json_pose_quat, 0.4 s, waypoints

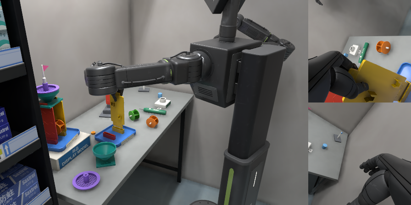R 369 -441 356, 0 0 -100, 100 0 0, 81, tips 13 -10 103, 18 89 104, 3 90 105, -11 90 102, -24 88 86. L 462 254 194, 23 -5 -97, 3 100 -4, 0, tips 14 -32 104, 18 -45 106, 4 -43 104, -10 -40 102, -24 -41 92. Base. Camera -483 901 675, 66 -63 -40, -69 -73 1
{"right": {"position": [0.369, -0.441, 0.356], "rotation": [0.001, -0.707, -0.707, 0.001], "gripper": 0.081, "thumb": [0.013, -0.010, 0.103], "index": [0.018, 0.089, 0.104], "middle": [0.003, 0.090, 0.105], "ring": [-0.011, 0.090, 0.102], "little": [-0.024, 0.088, 0.086]}, "left": {"position": [0.462, 0.254, 0.194], "rotation": [0.116, 0.012, 0.993, -0.023], "gripper": 0.000, "thumb": [0.014, -0.032, 0.104], "index": [0.018, -0.045, 0.106], "middle": [0.004, -0.043, 0.104], "ring": [-0.010, -0.040, 0.102], "little": [-0.024, -0.041, 0.092]}, "base": [0.000, 0.000, 0.000]}

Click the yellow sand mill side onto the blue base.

{"right": {"position": [0.369, -0.440, 0.356], "rotation": [0.002, -0.707, -0.707, 0.000]}, "left": {"position": [0.463, 0.253, 0.174], "rotation": [0.119, 0.006, 0.993, -0.024], "thumb": [0.014, -0.062, 0.088], "index": [0.016, -0.024, 0.095], "middle": [0.004, -0.037, 0.101], "ring": [-0.009, -0.036, 0.100]}}
